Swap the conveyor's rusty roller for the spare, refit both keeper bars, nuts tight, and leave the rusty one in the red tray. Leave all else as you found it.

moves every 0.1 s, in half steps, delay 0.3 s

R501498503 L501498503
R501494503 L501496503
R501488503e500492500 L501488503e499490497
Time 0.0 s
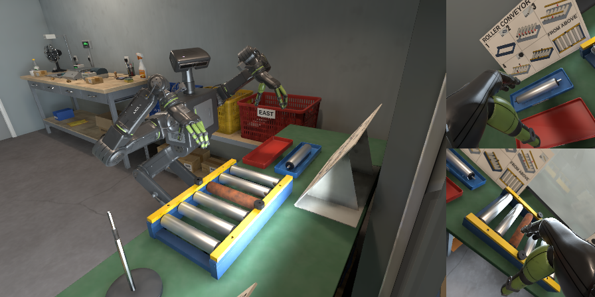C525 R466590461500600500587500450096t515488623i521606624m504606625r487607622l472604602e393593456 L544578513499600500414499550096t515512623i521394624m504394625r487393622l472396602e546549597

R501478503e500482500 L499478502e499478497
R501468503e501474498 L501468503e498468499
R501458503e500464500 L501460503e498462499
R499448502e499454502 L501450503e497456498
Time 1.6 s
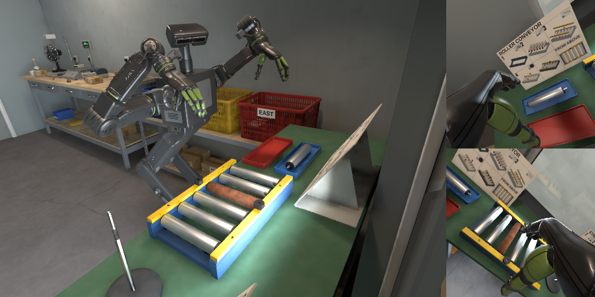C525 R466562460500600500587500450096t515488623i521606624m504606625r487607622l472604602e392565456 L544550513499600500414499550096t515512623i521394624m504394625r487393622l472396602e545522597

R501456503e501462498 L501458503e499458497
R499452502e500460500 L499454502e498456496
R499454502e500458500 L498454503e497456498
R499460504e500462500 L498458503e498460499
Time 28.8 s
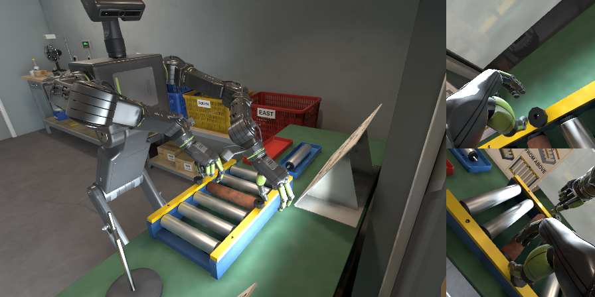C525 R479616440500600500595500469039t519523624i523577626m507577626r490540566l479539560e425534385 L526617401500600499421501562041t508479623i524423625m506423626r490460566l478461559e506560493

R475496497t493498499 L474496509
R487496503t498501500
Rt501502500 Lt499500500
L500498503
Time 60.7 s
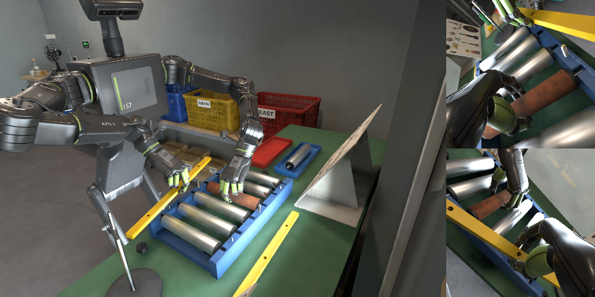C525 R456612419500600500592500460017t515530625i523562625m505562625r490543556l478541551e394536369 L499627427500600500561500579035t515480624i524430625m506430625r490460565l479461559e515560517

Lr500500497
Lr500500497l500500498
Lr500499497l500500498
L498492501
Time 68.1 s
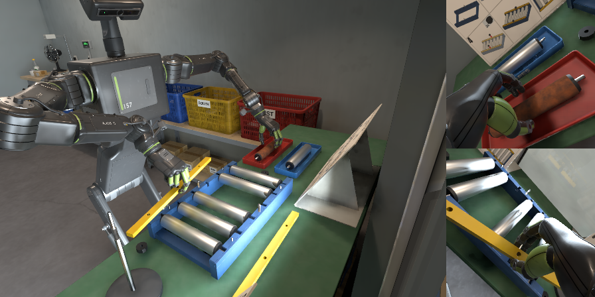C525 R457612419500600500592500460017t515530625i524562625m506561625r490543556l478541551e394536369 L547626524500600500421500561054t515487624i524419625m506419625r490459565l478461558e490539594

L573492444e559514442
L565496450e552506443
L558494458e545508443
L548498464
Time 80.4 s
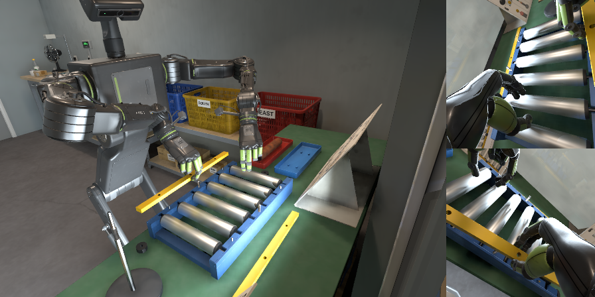C525 R467609432500600500582500443017t514530625i523561625m506561624r490543556l478541551e417538379 L513609446500600500500500600040t515480624i524425625m507425625r490460566l478461560e519543544

R500512503 L529494541500462500500
L527494542500462500500
L527494542500462500500
R497498500 L527494542502462499500e491496524
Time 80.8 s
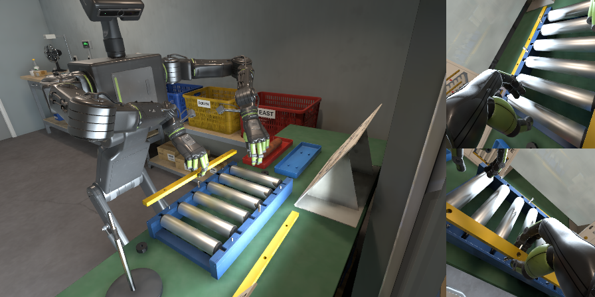C525 R471610438499600500579500438017t515530625i523561625m506561624r490543556l478541551e424541385 L520608455500600500472500596043t515482624i524424625m507424626r490460566l479461560e517543553

L527498542500462497500e491494522
R499498498500502500500 L528502539499462498500
L522514536500462500500
R497496500 L517528529500462500500
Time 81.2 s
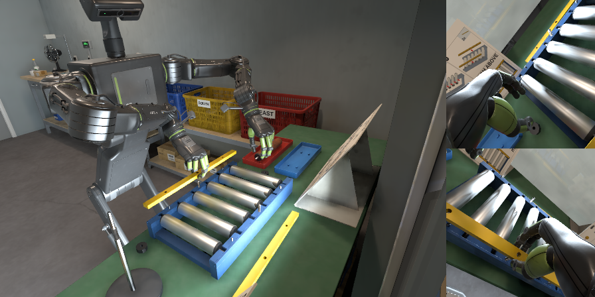C525 R471611438500600500579500439017t515530625i523561625m506561624r490543556l478541551e424542385 L526607463500600500449500586044t515482624i524424625m507424626r490460566l479461560e514543560

L511536517502470499500
L503536508
L498524501500496500500
L497510500
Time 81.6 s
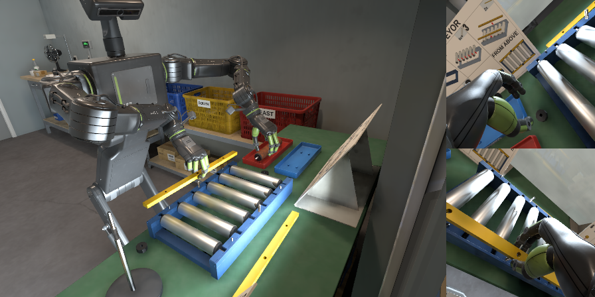C525 R471611438499600500578500438017t515530625i523561625m506561624r490543556l478541551e424542385 L532611472500600500424500565044t515482624i524424625m507423626r490460566l479461560e513544564

hold
hold
hold
R497496500
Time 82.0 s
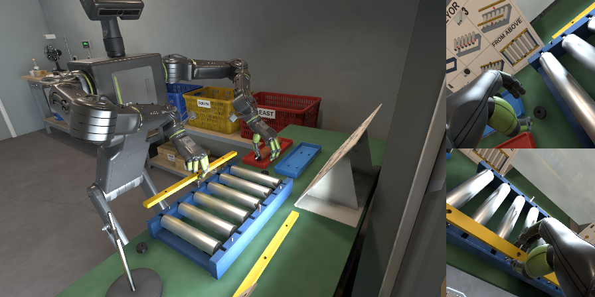C525 R471611437499600500578500438017t515530625i523561625m506561624r490543556l478541551e424542385 L533617473500600500420500560044t515482624i524424625m507423626r490460566l479461560e513547562

R496496498
L496498498
hold
hold
L497496500
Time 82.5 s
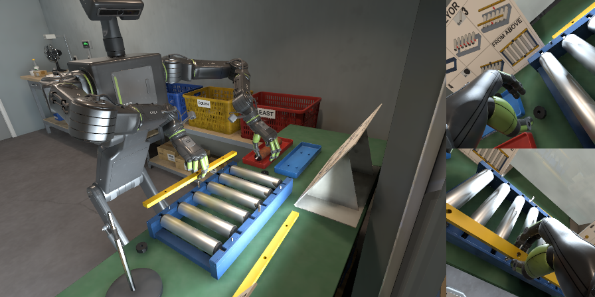C525 R471611437499600500578500438017t515530625i523561625m506561624r490543556l478541551e424542385 L533617473500600500420500560044t515482624i524424625m507423626r490460566l479461560e513547562

Rt500522493m500488495
R497498500502498499500
R498504497
R498508497503498498500
R496508498503496498500
R497508500
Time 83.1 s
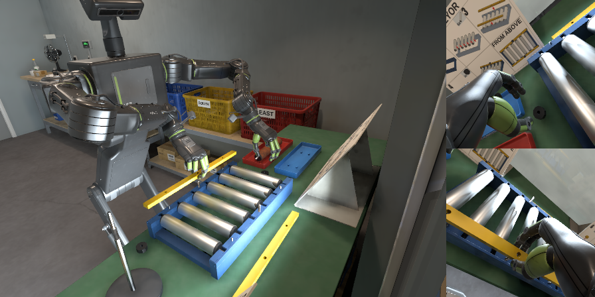C525 R471611437500600500579500438017t514530625i524561625m507561625r490543556l478541551e424542384 L533617473500600500420500560044t515482624i524424625m507423626r490460566l479461560e513547562

R497508500t502522493
R497506500502500499500
R497506500
R497506500
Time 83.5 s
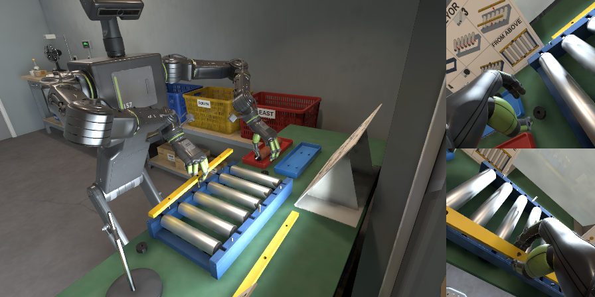C525 R471614437501600502580501440017t513530625i524561625m507562625r490543556l478541551e422543383 L533616473500600500420500560044t515482624i524424625m507423626r490460566l479461560e513547562

R497506500
R497504500
hold
Rt503522493
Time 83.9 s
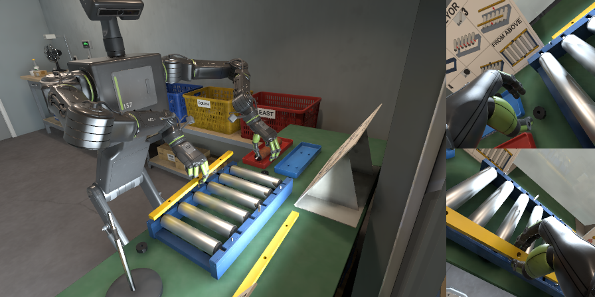C525 R471616437501600503580501440017t514530625i524561625m507562625r490543556l478541551e422545383 L533616473500600500420500560044t515482624i524424625m507423626r490460566l479461560e513547562

hold
hold
R497496500500504500500
R498496501500506500500
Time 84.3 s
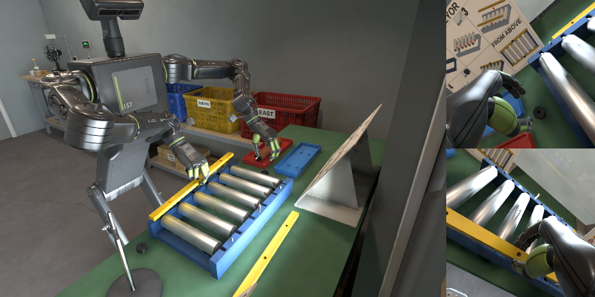C525 R471617437501600503580501440017t514530625i524561625m507562625r490543556l478541551e422546383 L533617473500600500420500560044t515482624i524424625m507423626r490460566l479461560e513547562

R498496501500508500500e508500507
R497496500500508500500e508498507
Re504496502
hold
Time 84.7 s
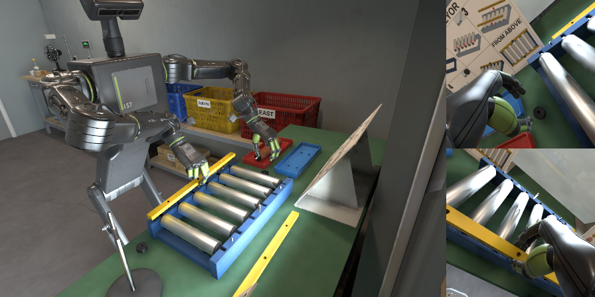C525 R471617437501600503579501438017t515530625i524561625m507561625r490543556l478541551e422546384 L533616473500600500420500560044t515482624i524424625m507423626r490460566l479461560e513547562

hold
hold
hold
R497496500500496500500
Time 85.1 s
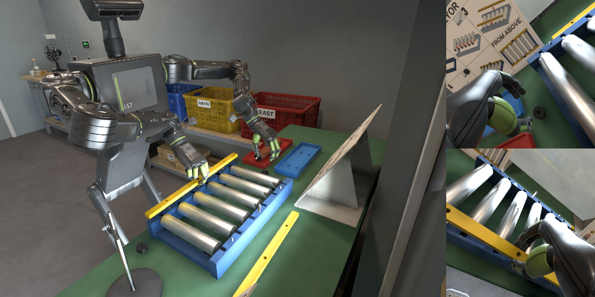C525 R471617437501600503576501436017t515530625i524561625m507561625r490543556l478541551e423546384 L533617473500600500420500560044t515482624i524424625m507423626r490460566l479461560e513547562

hold
R497496500499496498500
hold
R497496500500498500500
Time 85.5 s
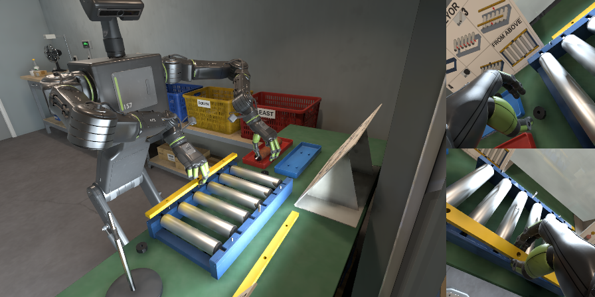C525 R471617437501600503578501437017t515530625i524561625m507561625r490543556l478541551e423546384 L533616473500600500420500560044t515482624i524424625m507423626r490460566l479461560e513547562

hold
hold
R497504500
R497510500
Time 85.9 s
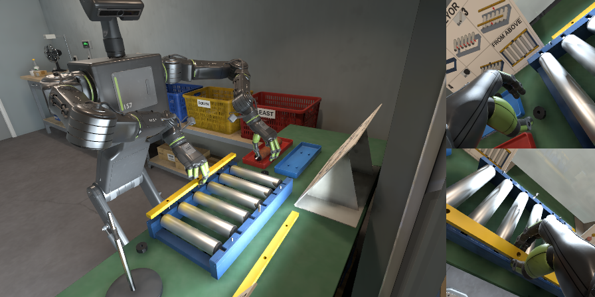C525 R471617437501600502579501438017t515530625i524561625m507561625r490543556l478541551e423546384 L533616473500600500420500560044t515482624i524424625m507423626r490460566l479461560e513547562

R497512500
R497510500
R497508500
R498506501
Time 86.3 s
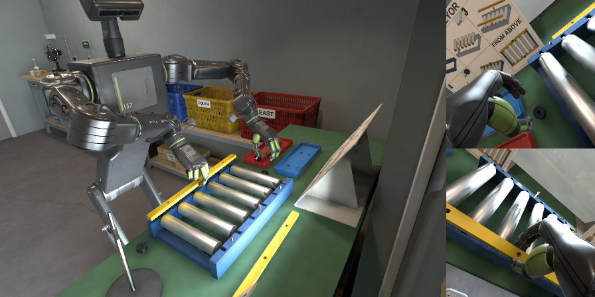C525 R471619437501600502579501438017t515530625i524561625m507561625r490543556l478541551e423546384 L533617473500600500420500560044t515482624i524424625m507423626r490460566l479461560e513547562

R498506501
R497504500t503523492
R497504500
R497504500
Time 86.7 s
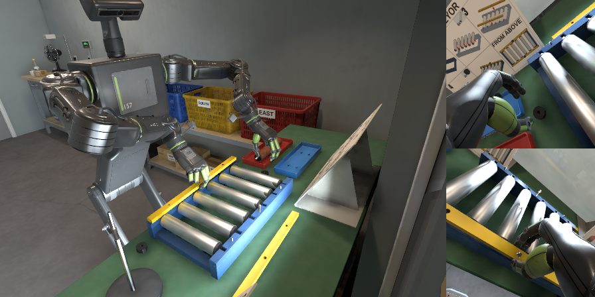C525 R471621437501600502579501438017t515530625i524561625m507561625r490543556l478541551e423548384 L533616473500600500420500560044t515482624i524424625m507423626r490460566l479461560e513547562

hold
R497498500
hold
hold
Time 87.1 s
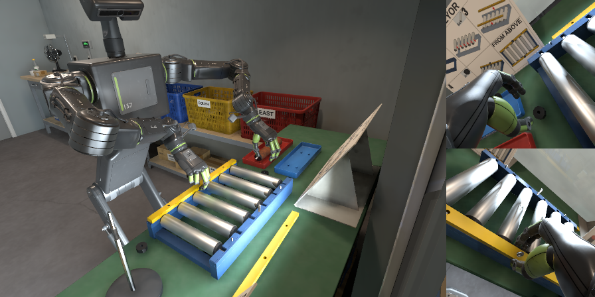C525 R471622437501600502579501438017t515530625i524562625m507561625r490543556l478541551e423549385 L533616473500600500420500560044t515482624i524424625m507423626r490460566l479461560e513547562

R497500500t501512497i499496499m499493497
Rt499500500i500499500m500499500
Rt500498500i500502500m500502500
Rt500496500i500504500m500504500
Rt500492500i500510500m500510500r500499502l500499501
Rt500493499m500510500r500500504l501497503
Rt500496499m500506500r500499504l501498505
Rr500497504
Rm499500500r500498504
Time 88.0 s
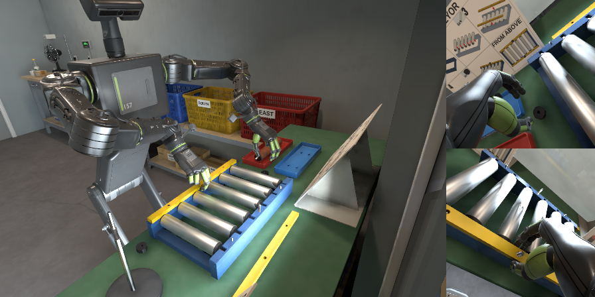C525 R471623437501600502579501438027t515525625i524567625m507567625r490543556l478541551e423550385 L533617473500600500420500560044t515482624i524424625m507423626r490460566l479461560e513547562

Rr500499505l500500502
R497486500i500501500m500501500
R497468500m500501500l500500502e502478499
R502450493e498464494
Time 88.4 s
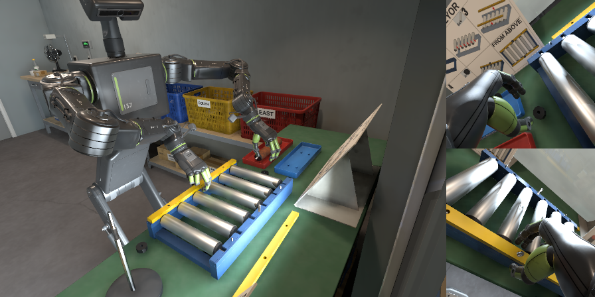C525 R471623437501600502579501438037t515521624i524572625m507573625r490540562l479539556e423550385 L533616473500600500420500560044t515482624i524424625m507423626r490460566l479461560e513547562

R509436483l501500502e490454487
R522442463e479452479
R538462438500498500500
R552482420
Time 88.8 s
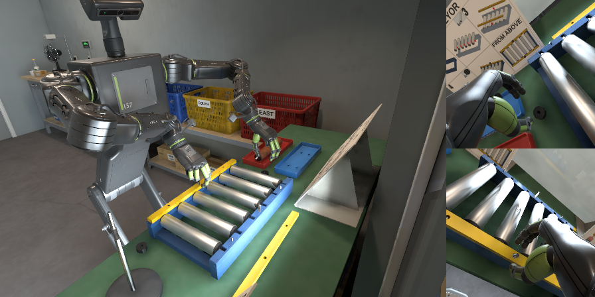C525 R472617437501600502579500438038t515521624i524573625m506574625r490540566l478539558e423545384 L533616473500600500420500560044t515482624i524424625m507423626r490460566l479461560e513547562

R558492415
R558496415497500500500e479490486
R557498413e486490491
R557498413499498498500e491494494
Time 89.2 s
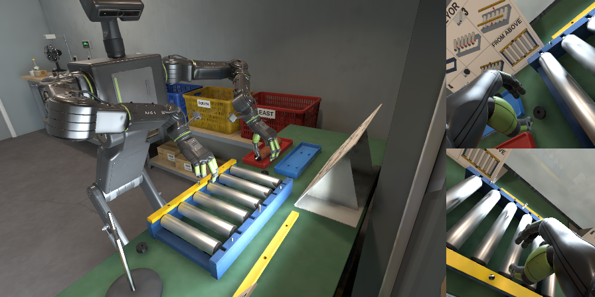C525 R478609427501600502579501439038t515521624i524573625m506574625r490540566l479539559e416538379 L533616473500600500420500560044t515482624i524424625m507423626r490460566l479461560e513547562

R557498413e495502496
R557496413e505502504
R557500413499500498500e513506507
R558498415e519508511
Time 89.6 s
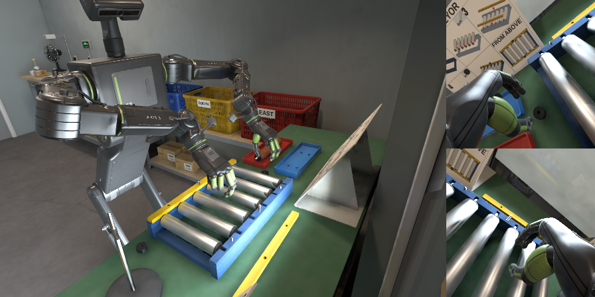C525 R492608406500600501580501439038t515521624i524573625m506574625r490540566l479539559e413536377 L533617473500600500420500560044t515482624i524424625m507423626r490460566l479461560e513547562

R558496415e528512517
R555502417499500498500e531516521
R550512424
R541528441499498498500
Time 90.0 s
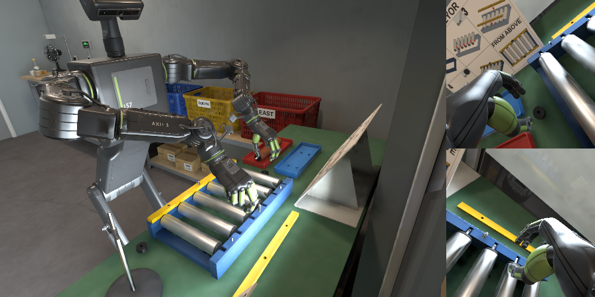C525 R505608387500600501580501440038t515521624i524573625m506574625r490540566l479539559e415537378 L533616473500600500420500560044t515482624i524424625m507423626r490460566l479461560e513547562

R525550463
R511560481 L497498500
R502558496497500500500
R498548501
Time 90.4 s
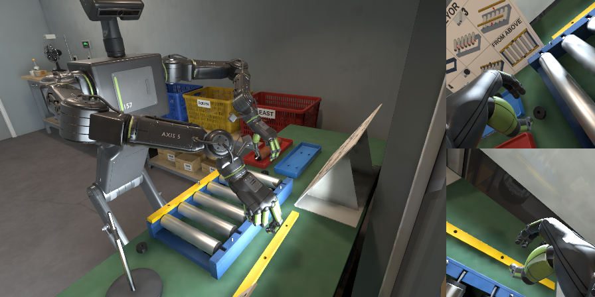C525 R516611371500600501580501440038t515521624i524573625m506574625r490540566l479539559e422542383 L533616473500600500420500560044t515482624i524424625m507423626r490460566l479461560e513547562

R497538502499500498500
R496526501
hold
hold
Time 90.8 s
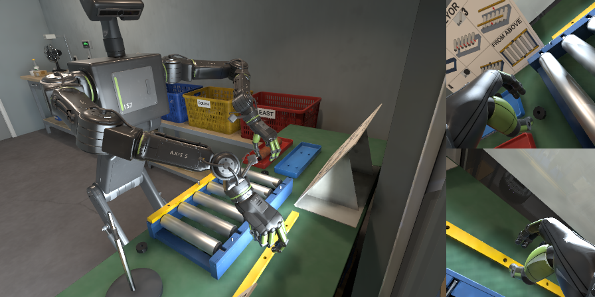C525 R518623368500600500581501441038t515521624i524573625m506574625r490540566l479539559e425550387 L533617473500600500420500560044t515482624i524424625m507423626r490460566l479461560e513547562

hold
R496514501
R496530501
R496536501
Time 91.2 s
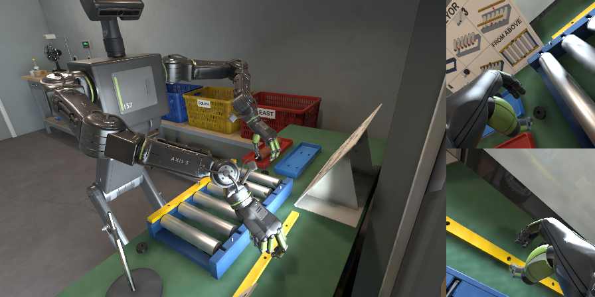C525 R518627368500600500581500441038t515521624i524573625m506574625r490540566l479539559e425553387 L533617473500600500420500560044t515482624i524424625m507423626r490460566l479461560e513547562

R497530500
R496524501e514512515
R496518501e510508513
hold
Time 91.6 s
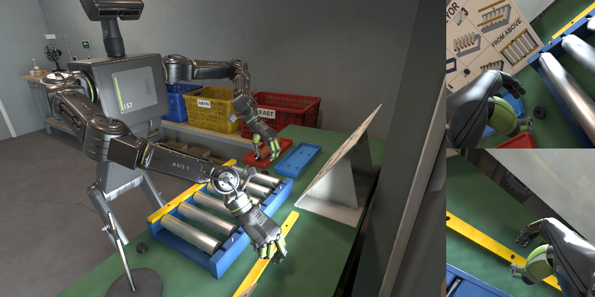C525 R518632368500600500581500441038t515521624i524573625m506574625r490540566l479539559e426556389 L533617473500600500420500560044t515482624i524424625m507423626r490460566l479461560e513547562

hold
hold
Rt500504500i500495500m500495500
hold
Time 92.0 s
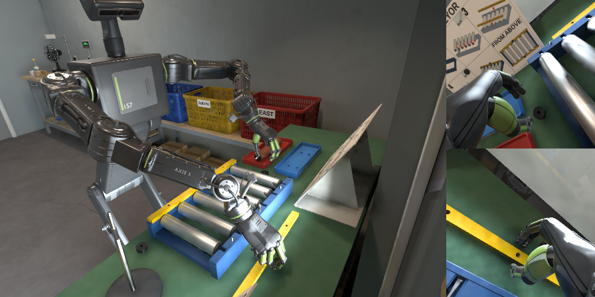C525 R518636368500600500581500441038t515521624i524573625m506573625r490540566l479539559e427558391 L533617473500600500420500560044t515482624i524424625m507423626r490460566l479461560e513547562

Ri500495500m500495500
Rt500503500i500495500m500495500
Ri500495500m500495500
Rt500503500i500495500m500495500
Rt500503500i500495500m500495500
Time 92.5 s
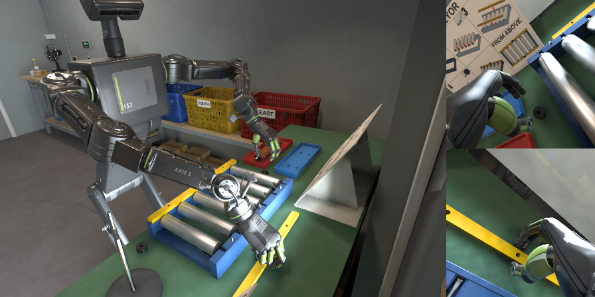C525 R518636368500600500581500441029t515524624i524568625m506569625r490540566l479539559e427558391 L533617473500600500420500560044t515482624i524424625m507423626r490460566l479461560e513547562

R497498500t500503500i500495500m500495500
Rt500499500i500495500m500495500
Rt501507499i499497499m500498499
Rt502516496i499494498m500495497r500500497l500500498
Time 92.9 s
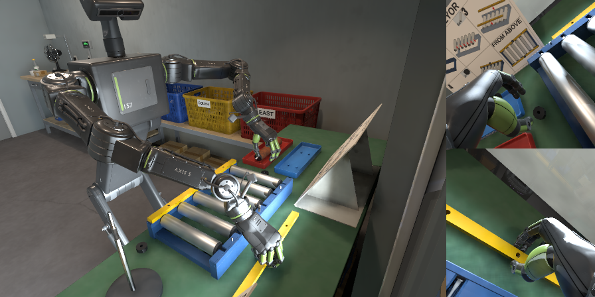C525 R518636368500600500581500441021t515527624i524562625m506563625r490540566l479539559e427558391 L533617473500600500420500560044t515482624i524424625m507423626r490460566l479461560e513547562

Rt502523493i498492497m499492496
Ri498492497r500500497l501500497
Rt502522493i498489496m499490496r500500497
Rr500500497l501501497
